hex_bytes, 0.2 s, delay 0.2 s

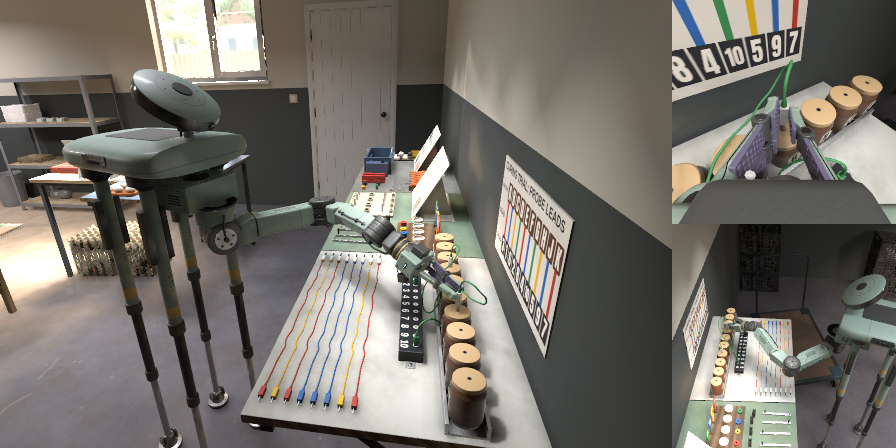R 267 522 828, 66 39 -64, -69 -1 -72, 11. Base. Camera 1501, -1 38 93, 100 3 0

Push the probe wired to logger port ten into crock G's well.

7B38118218137F87FBFFF800800800
